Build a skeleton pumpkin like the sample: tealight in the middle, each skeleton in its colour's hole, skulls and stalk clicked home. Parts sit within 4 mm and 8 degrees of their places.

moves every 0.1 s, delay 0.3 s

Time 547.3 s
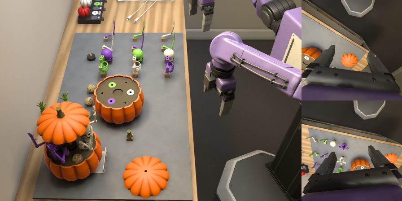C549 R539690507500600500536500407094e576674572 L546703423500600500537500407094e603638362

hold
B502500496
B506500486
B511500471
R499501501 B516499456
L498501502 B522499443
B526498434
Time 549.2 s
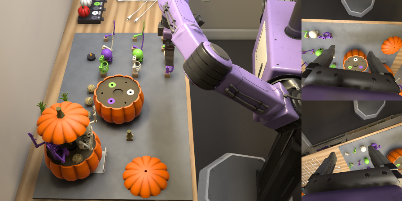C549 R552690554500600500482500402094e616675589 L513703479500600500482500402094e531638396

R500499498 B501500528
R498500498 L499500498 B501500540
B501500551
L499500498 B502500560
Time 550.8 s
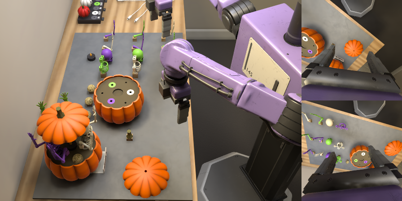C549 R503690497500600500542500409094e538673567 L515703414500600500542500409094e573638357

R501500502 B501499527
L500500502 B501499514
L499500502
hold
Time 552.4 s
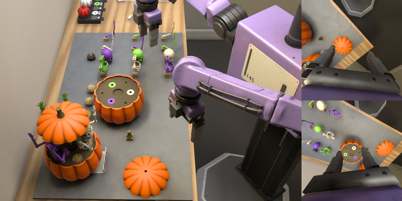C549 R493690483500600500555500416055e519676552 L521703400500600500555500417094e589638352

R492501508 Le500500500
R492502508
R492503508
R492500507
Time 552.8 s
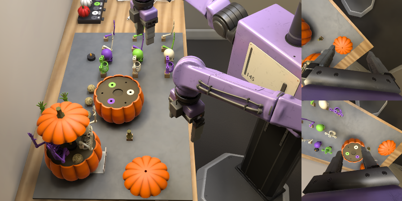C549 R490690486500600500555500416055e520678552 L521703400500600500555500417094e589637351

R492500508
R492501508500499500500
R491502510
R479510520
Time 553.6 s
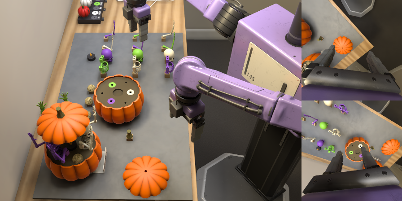C549 R484693492500600500556500417055e522679554 L521703400500600500555500417094e589638351

R443551554501499501500e508503506
R443551554501498501500e503499503
R443552554
R443552554
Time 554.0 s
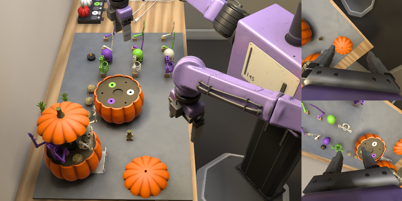C549 R469703505501600499556499417055e526683557 L521703400500600500555500417094e589638351

R443552554501498502500
R443552554
R444552553
R448551549501499502500e466494473
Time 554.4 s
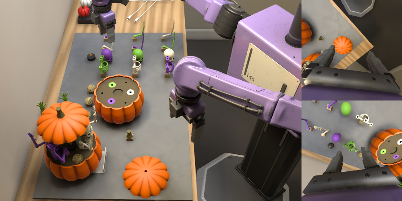C549 R450721524502600499558498418055e525683556 L521703400500600500555500417094e589638351

R454550543e464498468
R465550533e468503469
R475548522e475507471
R486543512e483509479
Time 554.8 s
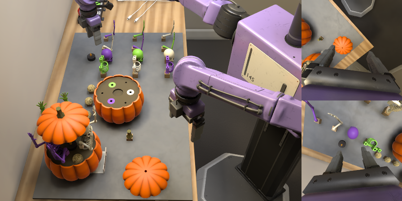C549 R435735538502600499559498419055e517680550 L521703400500600500555500417094e589638351

R493536506e491511486
R497526502
R499517500
hold
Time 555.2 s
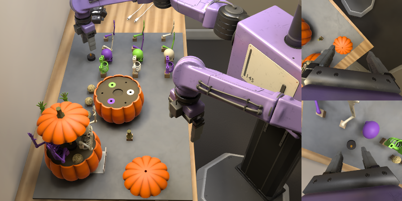C549 R425752547501600500559499419055e508682541 L521703400500600500555500417094e589639351

hold
hold
hold
hold
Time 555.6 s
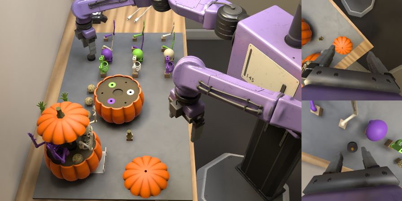C549 R425758547500600500559500419055e506684539 L521703400500600500555500417094e589639351

R500504499500499500500
R500509498
R501519498
R500526498
R500526499
R500520500
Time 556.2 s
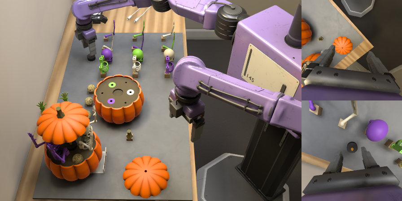C549 R425759547500600500559500420055e506684538 L521703400500600500555500417094e589639351

R500512500
hold
hold
R500500500500500501478
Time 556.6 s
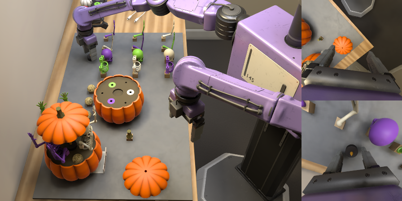C549 R425767546500600500560500420055e504687536 L521703400500600500555500417094e589639351

hold
hold
hold
hold
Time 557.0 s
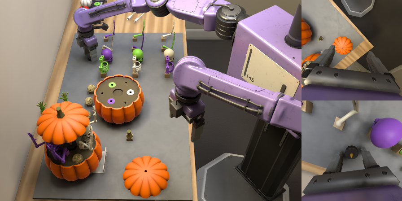C549 R425768547500600500560500420053e504687535 L521703400500600500555500417094e589639351

hold
R500496500
R501490500
R501476499
R502462498
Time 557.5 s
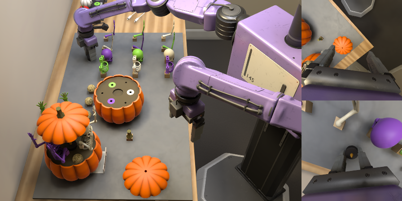C549 R425768547500600500560500420036e504687536 L521703400500600500555500417094e589639351

R505450490
R510444480500500499500
R519442462
R528443446
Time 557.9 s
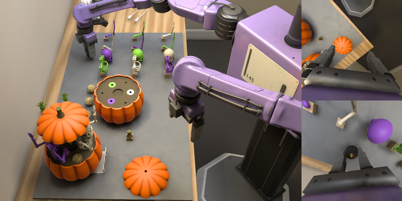C549 R425761546499600500560500420036e506685538 L521703400500600500555500417094e589639351

R535452432
R539464425
R540479421
R541490419
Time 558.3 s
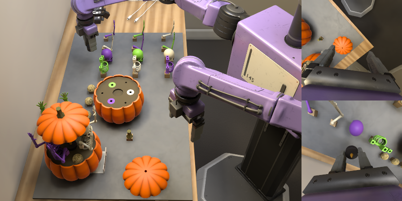C549 R429745537500600500560500420036e513680546 L521703400500600500555500417094e589639351

R541497418
R542499418
R542500418
R542501419
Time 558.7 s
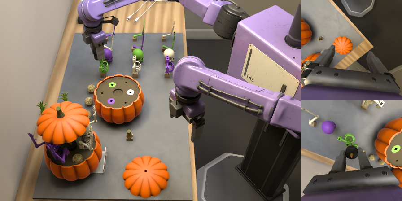C549 R441736514499600501560501420036e517681550 L521703400500600500555500417094e589639351

R539504426e481494482
R534506435499500500500e481496480
R526510453
R517512469
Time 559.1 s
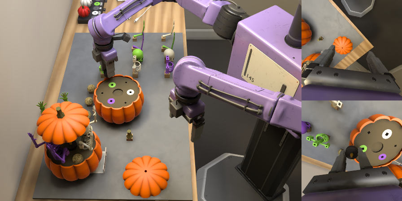C549 R455736486499600501560501420036e514679547 L521703400500600500555500417094e589639351

R509510484
hold
hold
hold
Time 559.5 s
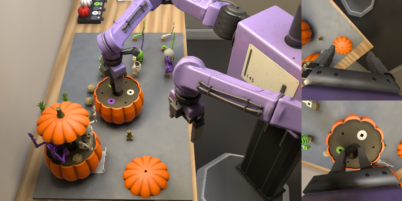C549 R462738472499600501560501420036e509678542 L521703400500600500555500417094e589639351

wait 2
R501500499
R501501498
R501503498
R500504499
R500505500
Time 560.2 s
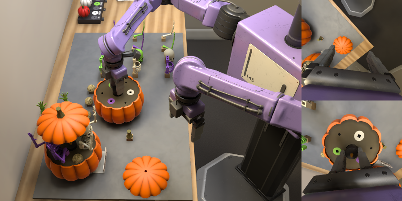C549 R464739470499600500560500420036e508678541 L521703400500600500555500417094e589639351

R500506500
R501506500
R501506500
R501506500
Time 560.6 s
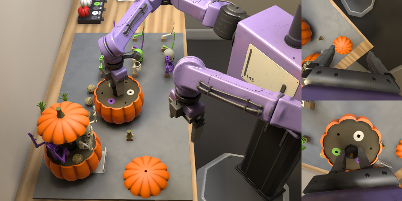C549 R464740470499600500560500420036e508678541 L521703400500600500555500417094e589639351

R500506500
hold
R500500500
hold
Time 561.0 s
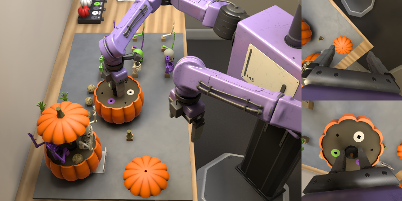C549 R464742470499600500560500420036e508678541 L521703400500600500555500417094e589639351

hold
hold
hold
hold
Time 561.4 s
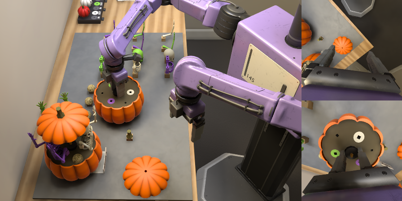C549 R464743470499600500560500420036e508678541 L521703400500600500555500417094e589639351

R500500500500500500511
hold
hold
hold
hold
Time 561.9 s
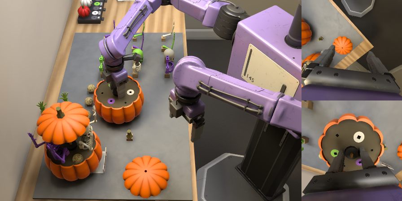C549 R464743470499600500560500420047e508678541 L521703400500600500555500417094e589639351

hold
R500499500
R500496500
R500490500
R500482500
R499475500500501500497
R490477502500506500500
R477484506500514499500
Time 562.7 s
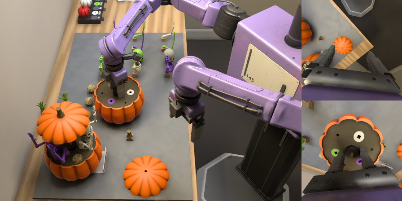C549 R464741470499600500560500420047e508678541 L521703400500600500555500417094e589639351

R456493511500526499500
R437498516500538499500
R428502518500543500500
R430506518500542500500
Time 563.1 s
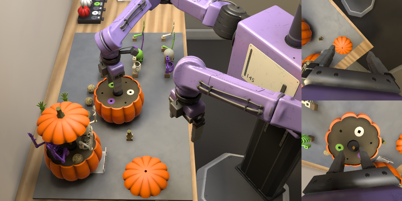C549 R460735471499600500553500415044e508677541 L521703400500600500555500417094e589639351

R447516514500532501500
R466529510500521501500e488507480
R483540505e492513488
R493546502e494516492
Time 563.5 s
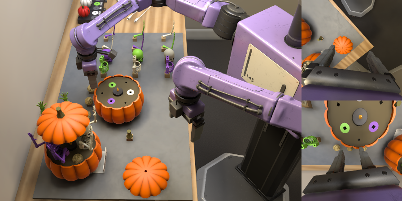C549 R441735475501600500518500402044e502674533 L521703400500600500555500417094e589639351

R497540501
R499529500
R500516500
hold
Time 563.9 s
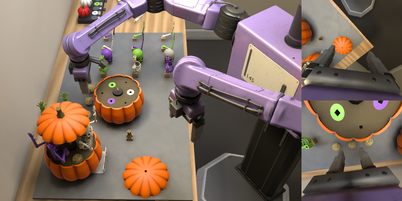C549 R433747478501600500500500400044e499677527 L521703400500600500555500417094e589639351

hold
hold
hold
R501502499
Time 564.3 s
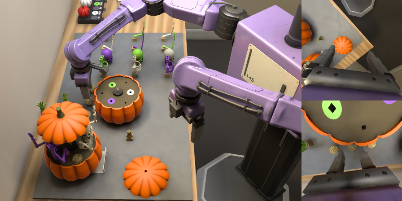C549 R433753478500600500500500400044e499679526 L521703400500600500555500417094e589639351

R501506498501501500500
R501514499
R501522499
R500528500500500500500
R500530500
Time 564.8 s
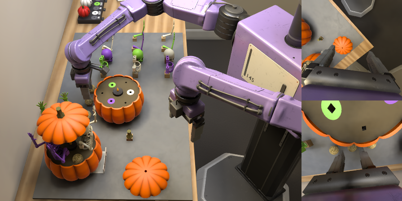C549 R433754477500600500499500400044e499679526 L521703400500600500555500417094e589639351

R500525500
R500517500
R500509500
hold
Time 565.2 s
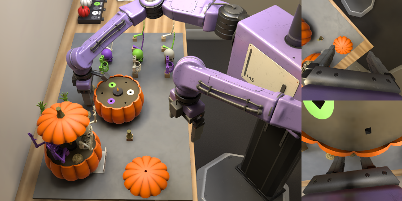C549 R433761477500600500499500400044e498681524 L521703400500600500555500417094e589639351

hold
R501500500500500500484
hold
hold
